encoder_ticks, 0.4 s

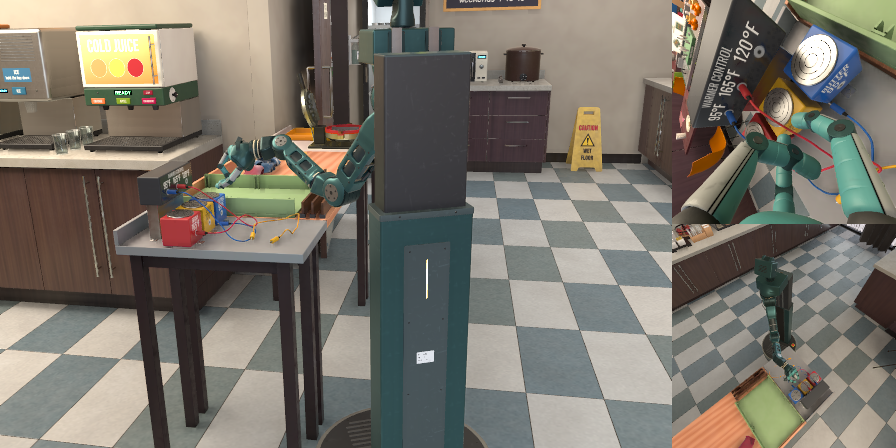R joints -35 30 90 53 -49 135, 508 462 163, 22 69 -69, -20 -66 -72, 29, tips 0 29 107, 17 10 152, -17 10 152. Torso joints 657. Base. Camera -1538 507 645, 93 -20 -30, -21 -98 -2
1647,2386,3072,2656,1491,3589,29,0,29,107,17,10,152,-17,10,152,657,0,0,2048

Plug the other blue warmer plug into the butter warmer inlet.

1736,2342,2938,2880,1470,3314,29,0,30,106,16,9,151,-16,9,152,657,0,0,2048
